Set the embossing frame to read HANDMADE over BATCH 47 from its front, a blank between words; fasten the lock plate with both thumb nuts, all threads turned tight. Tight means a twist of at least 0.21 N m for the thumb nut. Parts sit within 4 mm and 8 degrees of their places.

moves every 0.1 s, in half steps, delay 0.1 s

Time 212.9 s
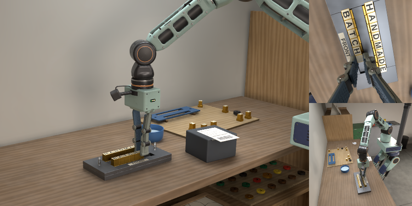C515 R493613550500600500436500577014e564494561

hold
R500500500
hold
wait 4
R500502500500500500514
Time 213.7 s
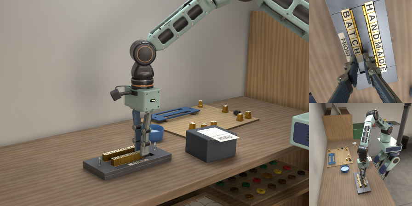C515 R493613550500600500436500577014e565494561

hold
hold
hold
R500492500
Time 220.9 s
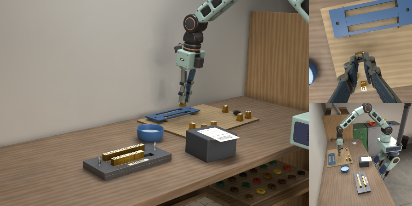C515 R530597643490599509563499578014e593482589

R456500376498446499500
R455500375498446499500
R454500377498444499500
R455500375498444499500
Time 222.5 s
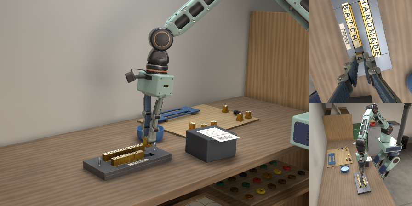C515 R498604555490599492436500577014e576484569

R499534497
R502520501499500502500
hold
hold
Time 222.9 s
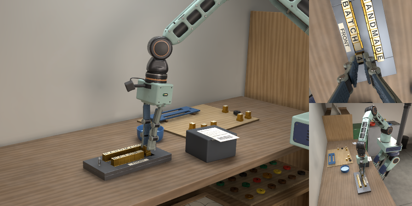C515 R498610554490599492436500577014e573487569

hold
R496498498
R494498495
R492502494
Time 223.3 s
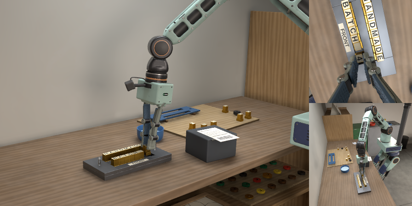C515 R498610554490599492436500577014e573487569

R496506495
R500508500
R502510501
R500512500
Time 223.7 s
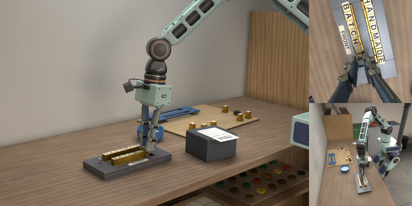C515 R497611553490599492436500577014e572488569

R500512500
R500510500
hold
R500502500
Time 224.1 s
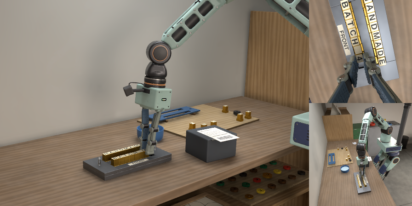C515 R497613553490599492436500577014e571489569

hold
hold
R500502500500500500514
hold
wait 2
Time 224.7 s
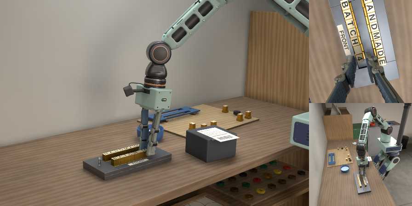C515 R497613553490599492436500577028e571489569

R500488500
R500468500
R500462500502500496500
R500476500507500490500
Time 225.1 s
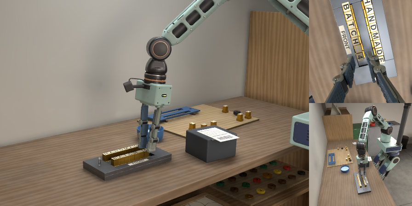C515 R497610553490599492436500577028e572487569

R502486505511504488500
R510484519511510488500
R522478541507522490500
R535480568503538495500
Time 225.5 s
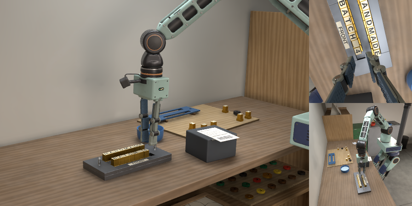C515 R499605556499600499440500580028e572487565

R546486589501552498500
R554490605501560498500
R555494610500564500500
R556496613500566500500
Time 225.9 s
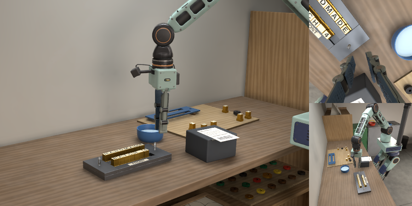C515 R509602576500600500477500597028e578481568

R559498612500566500500
R558500609501564498500
R555502610501564498500
R555504610500564500500
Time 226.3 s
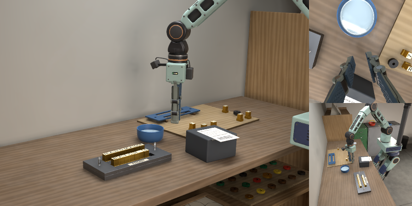C515 R522602601500600500527500596028e585478575

R555510606500562500500
R549518596501556498500
R539528577503544499500
R528534551502530501500
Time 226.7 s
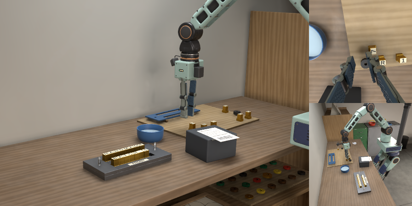C515 R532604621500600500563500578028e588480582

R514524525502516501500
R506512510
hold
hold
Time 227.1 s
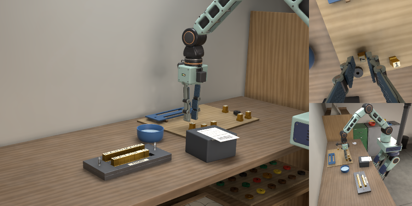C515 R536609628500600500574500568028e588483585

hold
R502512501
R504522502
R504528502
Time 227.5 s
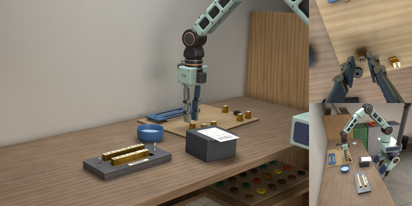C515 R536611628500600500573500568028e588483585

R502526501500500500479
R500516500
hold
R500500500
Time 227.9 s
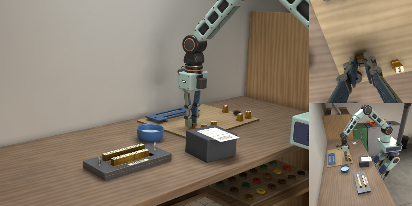C515 R537615628500600500573500568015e586486587

hold
hold
R500494500
R500470500
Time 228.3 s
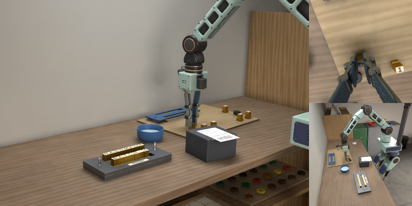C515 R537615628500600500573500568014e586486587

R499444497500502500500
R492436485500510500500
R482444466498522499500
R466456435498542499500
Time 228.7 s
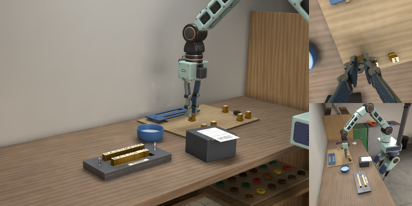C515 R536604626500600500577500564014e589481583

R452466405500560500500
R445478385501572498500
R442490382501578498500
R440498381500580500500
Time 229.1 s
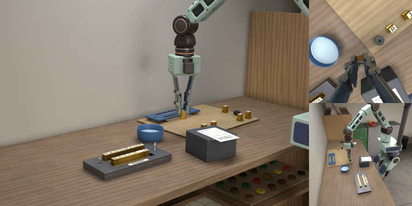C515 R525597605500600501598500522014e586476569

R439500376499580502500
R439502376499582502500
R440504381500580500500
R441512384499576502500
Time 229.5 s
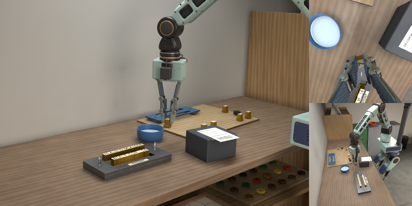C515 R512598578500600500593500462014e578477553

R448522396499568502500e469526443
R463530424499552502500e472528458
R478536455499532502500e477524475
R491540479499516502500e480522490
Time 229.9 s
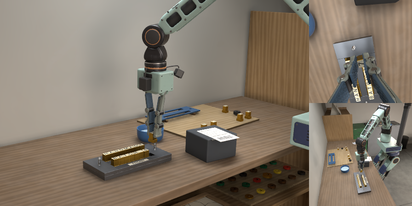C515 R502602560501600500569500428014e571482540

R497538494e484518501
R500524500
hold
R502500501
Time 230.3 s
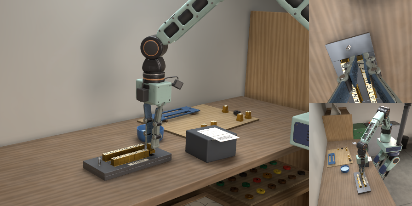C515 R501610557500600500564500423014e568486538

hold
R500500500
R497500496
R494502495
R494506495
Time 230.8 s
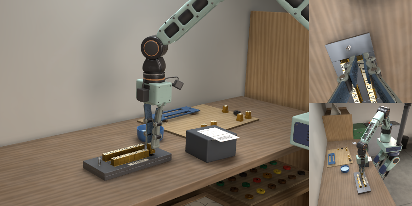C515 R501610557500600500564500423014e568486538

R498510499
R500510500
R500510500
R500512500
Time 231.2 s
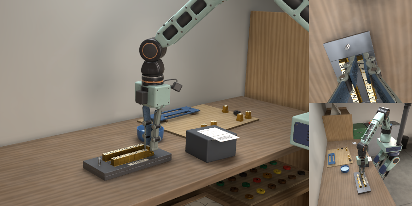C515 R500611556500600500564500423014e567487538

R500512500
hold
hold
R500500500500500500510
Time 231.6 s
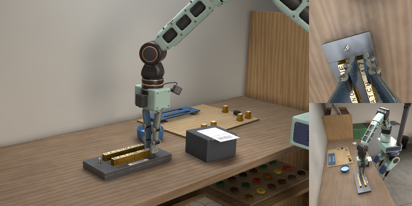C515 R500614556500600500564500423014e566489538

hold
hold
hold
R500498500
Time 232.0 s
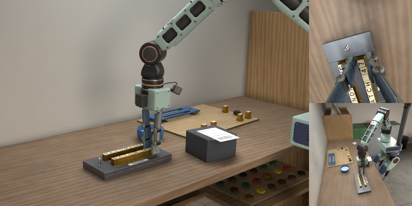C515 R500614556500600500564500423024e566489538

R500482500
R500462500500500500540
R503462508500500500540
R504476522501500498540
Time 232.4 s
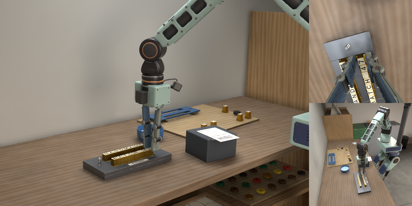C515 R500611556500600500564500423024e567487538

R508486545501500498540
R511488565500498500540
R517488588500498500534
R521488610
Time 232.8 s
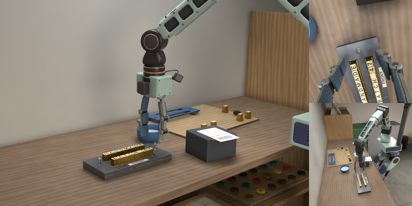C515 R501606563500600501564500423069e569485542

R523492625500498500500
R525496626
R526498628
R525500626
